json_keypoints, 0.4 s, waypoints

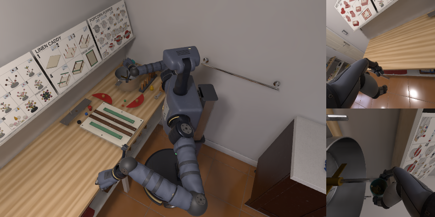R 346 -647 1034, -26 -80 -54, 80 -49 34, 45, tips 15 15 124, 24 75 125, 6 76 126, -10 43 56, -22 42 51. L 431 399 1123, 0 0 -100, -100 0 0, 33, tips 14 -23 124, 23 -70 125, 6 -71 125, -10 -40 66, -22 -39 60. Base. Camera 274 784 2090, -12 -65 -75, -99 10 7
{"right": {"points": [377.0, -551.5, 1099.2, 319.9, -631.4, 1022.8, 372.4, -663.6, 1045.3], "thumb": [14.5, 15.0, 124.3], "index": [23.6, 75.5, 125.5], "middle": [6.3, 75.6, 125.6], "ring": [-10.0, 43.2, 55.5], "little": [-21.9, 41.8, 50.7]}, "left": {"points": [431.1, 398.3, 1243.4, 404.5, 398.7, 1123.5, 457.0, 398.7, 1123.3], "thumb": [14.5, -22.8, 124.0], "index": [23.4, -69.8, 125.2], "middle": [6.3, -70.8, 125.2], "ring": [-9.8, -40.0, 65.9], "little": [-21.6, -38.7, 59.5]}, "base": [0.0, 0.0, 0.000]}

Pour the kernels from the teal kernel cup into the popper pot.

{"right": {"points": [390.8, -530.5, 1069.0, 329.9, -628.5, 1027.4, 373.2, -649.1, 1043.2], "thumb": [15.2, 33.0, 121.3], "index": [22.7, 67.6, 124.0], "middle": [6.0, 65.0, 122.3], "ring": [-10.1, 43.5, 55.4], "little": [-21.5, 41.8, 50.7]}, "left": {"points": [431.1, 398.5, 1243.4, 404.3, 398.9, 1123.5, 457.0, 398.9, 1123.3], "thumb": [14.5, -22.2, 124.0], "index": [23.4, -69.9, 125.2], "ring": [-9.8, -39.9, 65.8], "little": [-21.4, -38.7, 59.6]}}
